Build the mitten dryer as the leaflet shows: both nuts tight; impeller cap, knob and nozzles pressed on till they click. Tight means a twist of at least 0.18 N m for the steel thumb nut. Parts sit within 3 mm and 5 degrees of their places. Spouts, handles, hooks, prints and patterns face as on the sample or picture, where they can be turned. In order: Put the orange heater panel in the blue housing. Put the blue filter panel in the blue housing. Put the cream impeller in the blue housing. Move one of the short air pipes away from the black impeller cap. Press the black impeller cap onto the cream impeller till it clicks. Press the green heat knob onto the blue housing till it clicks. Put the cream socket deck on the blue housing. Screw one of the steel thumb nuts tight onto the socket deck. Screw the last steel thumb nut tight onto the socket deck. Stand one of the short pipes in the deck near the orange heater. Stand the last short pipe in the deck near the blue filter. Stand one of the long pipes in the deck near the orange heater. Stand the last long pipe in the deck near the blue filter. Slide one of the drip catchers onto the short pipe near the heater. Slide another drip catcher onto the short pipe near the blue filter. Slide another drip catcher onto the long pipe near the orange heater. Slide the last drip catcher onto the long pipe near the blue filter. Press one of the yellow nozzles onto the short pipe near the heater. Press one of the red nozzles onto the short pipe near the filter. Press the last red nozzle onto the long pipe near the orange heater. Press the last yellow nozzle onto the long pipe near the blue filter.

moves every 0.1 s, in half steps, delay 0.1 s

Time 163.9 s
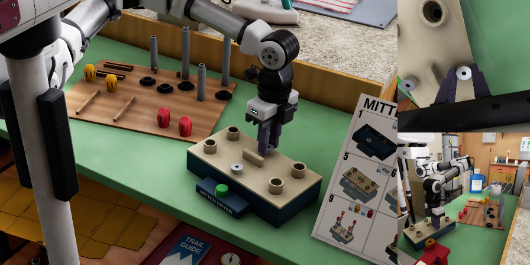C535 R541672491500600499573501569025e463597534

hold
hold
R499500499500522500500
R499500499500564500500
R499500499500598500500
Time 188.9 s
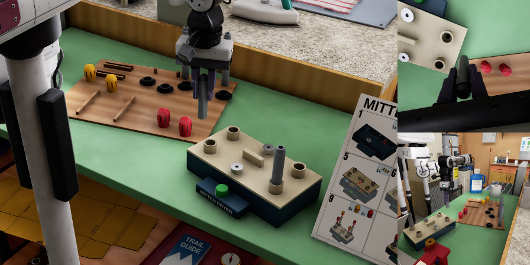C535 R506649502499600501402499521020e425596541

R514516457
R506512481
hold
R500502500
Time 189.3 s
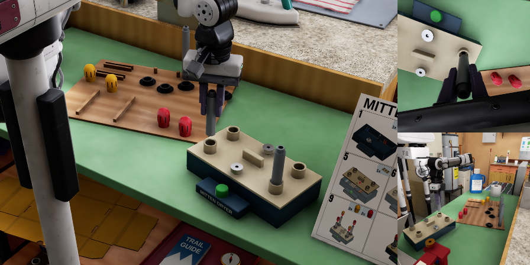C535 R509652492499600500402499521020e433595540

hold
R501502501
R501512501
R500524500
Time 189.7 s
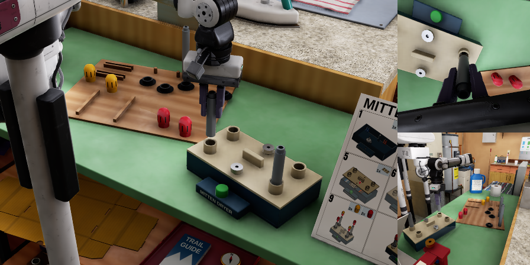C535 R509652492499600500402499521020e434596540

R500528500
R500528500
R500534500
R500538500
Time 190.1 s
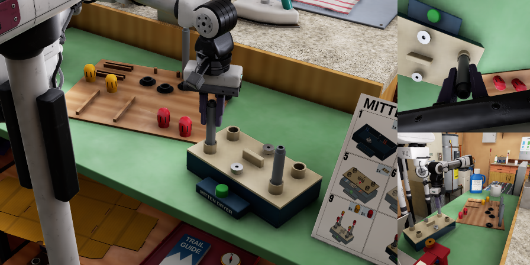C535 R509658492499600500402499521020e434598541

R500536500
R500528500
R500516500
hold
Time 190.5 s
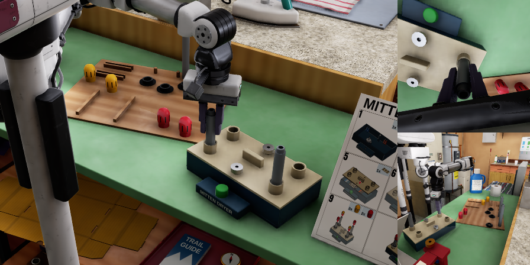C535 R509663492500600500402499521020e434601542

R500508500499500501500
R500502500
R500500500
hold
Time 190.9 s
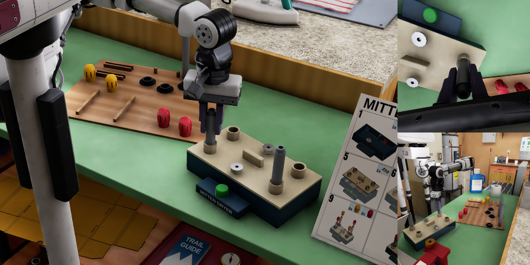C535 R509663492499600500402499521020e434601541

hold
R500500500500500500515
hold
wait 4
R500492500
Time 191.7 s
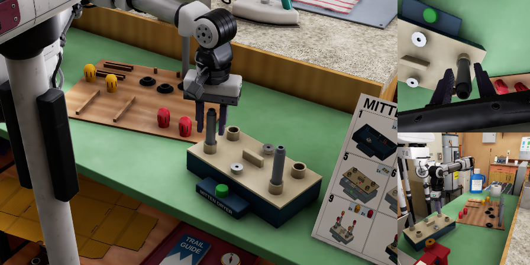C535 R509663492499600500402499521035e434601541

R500476500
R501450501
R501426501
R503418521
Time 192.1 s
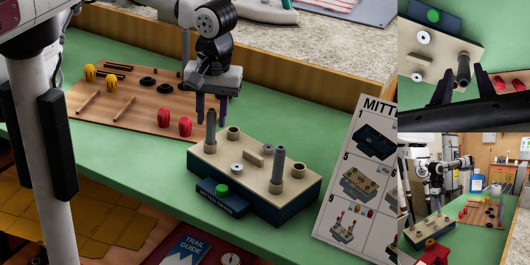C535 R509655492499600500402499521035e434598541

R508432555
R512454588
R512474607
R514488614
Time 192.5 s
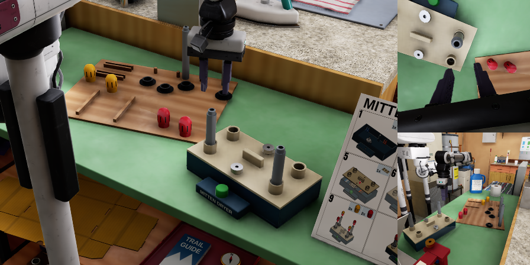C535 R511643504499600499402499521035e430594540

R516494615
R516498618
R514498617501500499500
R514498617
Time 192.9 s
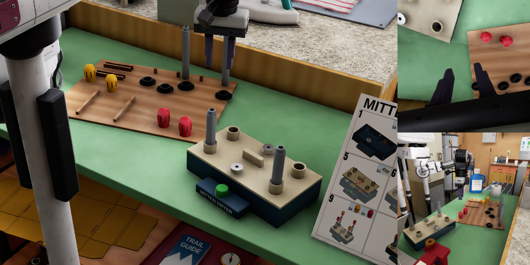C535 R514641528499600499402500521035e426596541

R516498615
R517500617
R517500617
R516498615
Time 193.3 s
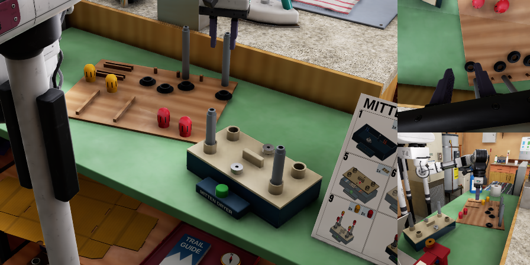C535 R518640552500600498402501521035e429598541

R516500615
R517504614
R517508611
R513516591
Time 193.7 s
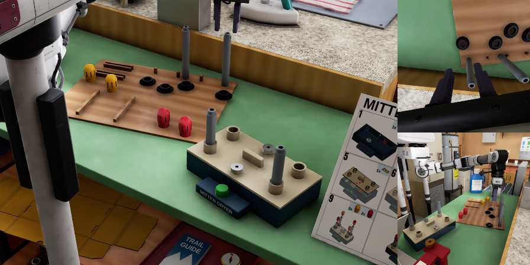C535 R521640576501600498402501521035e438599541

R509522562
R506522532
R505512512
hold
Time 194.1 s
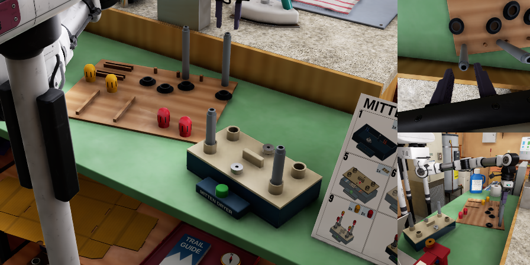C535 R522644587501600498402502521035e447601540

hold
hold
hold
R500512500
R500526500
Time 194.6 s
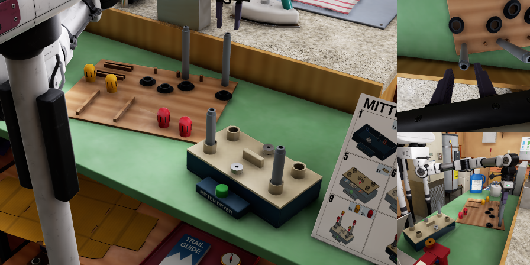C535 R523644587501600499402502521035e447602540

R500542500
R501552501
R500560500
R500560500
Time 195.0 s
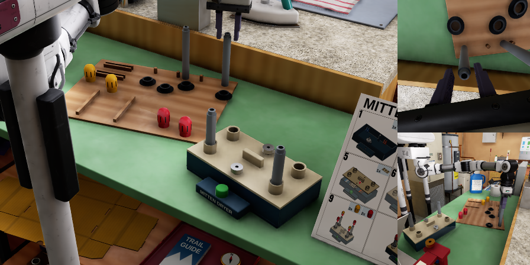C535 R523653588501600499402502521035e446605540

R500550500
R500534500
R500518500
hold
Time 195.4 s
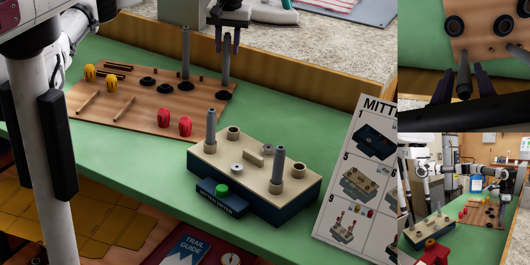C535 R523663588501600499402502521035e445610541

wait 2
R500498500500500500465
hold
R500500500
hold
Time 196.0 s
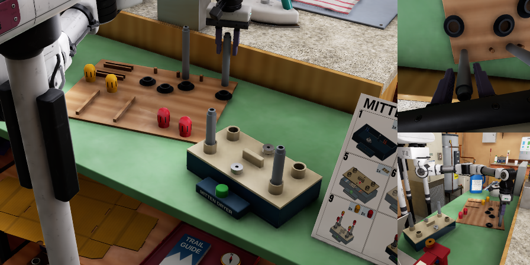C535 R523663588501600499402502521025e445611541

hold
hold
R500494500
R500480500
R504462490
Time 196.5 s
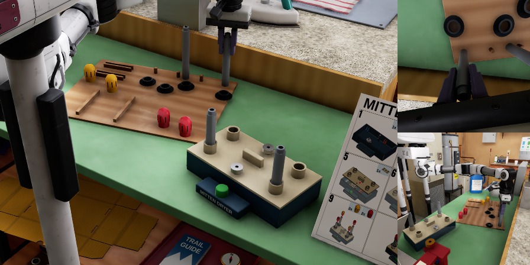C535 R523662588501600499402501521020e445611541

R509448468
R518448441
R523458419
R527472403
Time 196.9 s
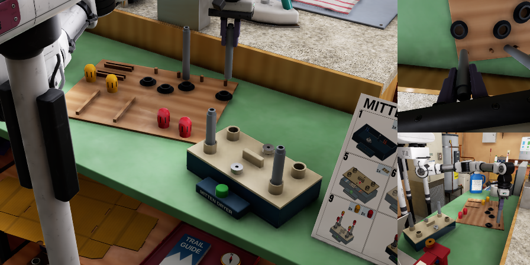C535 R525653581501600499402501521020e444606541

R528478396
R529482395
R532482395
R532484395
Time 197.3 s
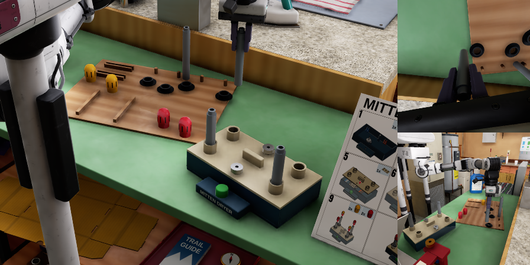C535 R530648561501600500402501521020e442602541

R529484395
R528484396
R529484395
R529484395
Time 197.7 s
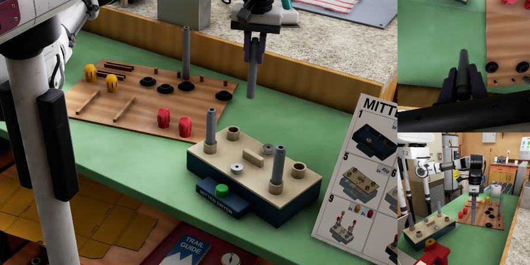C535 R536645539500600499402501521020e446599539

R529484395
R531482396
R531484396
R529484395
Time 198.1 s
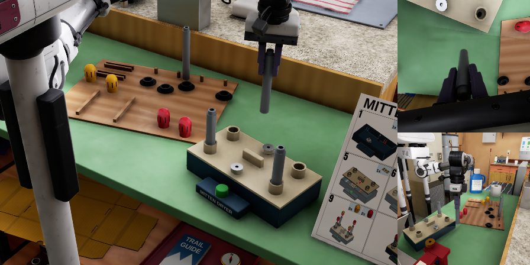C535 R542642517500600499402500521020e454596536

R529484395
R529484395
R529486395
R529490398
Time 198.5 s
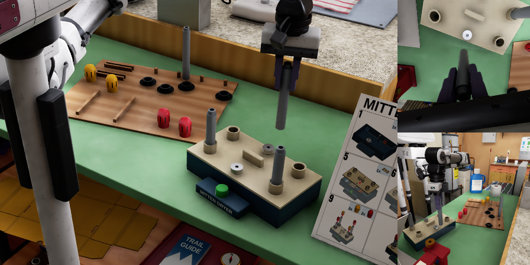C535 R548638495500600499402500521020e466593531

R528496402
R522506418
R515516444
R508516470
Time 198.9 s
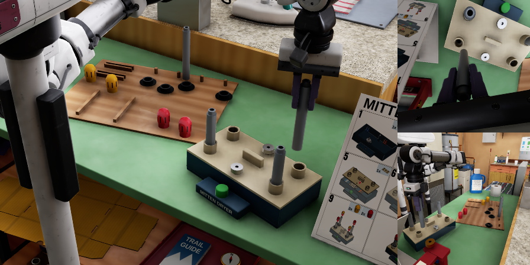C535 R553638475500600500402500521020e477591523

hold
hold
hold
R499514501
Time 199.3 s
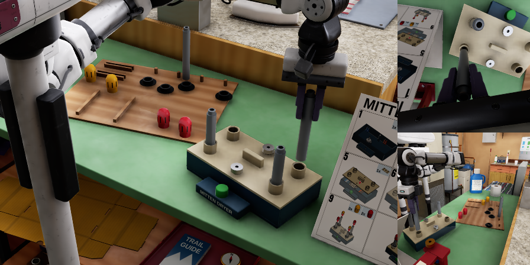C535 R554640471500600499402500521020e480592522

R500526503499500501500
R501530501
R500528500
R499534499
